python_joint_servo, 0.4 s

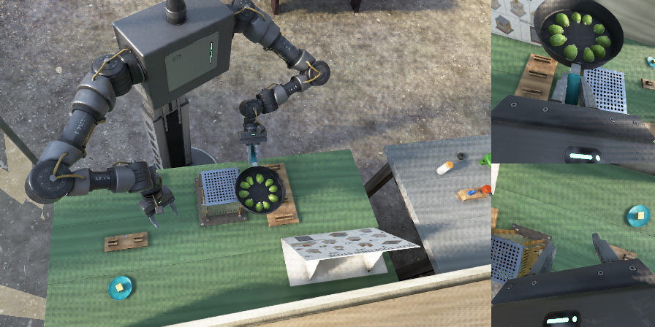R joints 93 59 -125 133 -52 -43 -27, 426 -347 255, 42 0 -91, 0 -100 0, 70. L joints 60 34 -107 132 4 -73 -100, 445 63 272, 67 -39 -64, -50 -87 0, 21. Torso joints 942. Base. Camera 838 -496 1460, -30 38 -87, 65 75 11
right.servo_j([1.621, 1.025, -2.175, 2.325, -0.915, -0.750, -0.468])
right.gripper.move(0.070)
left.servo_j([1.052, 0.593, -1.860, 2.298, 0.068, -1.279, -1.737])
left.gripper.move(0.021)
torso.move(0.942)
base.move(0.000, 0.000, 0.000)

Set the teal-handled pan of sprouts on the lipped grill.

right.servo_j([1.642, 1.031, -2.175, 2.333, -0.931, -0.734, -0.457])
left.servo_j([1.253, 0.445, -2.079, 2.315, 0.056, -1.358, -1.473])
left.gripper.move(0.000)
torso.move(0.935)
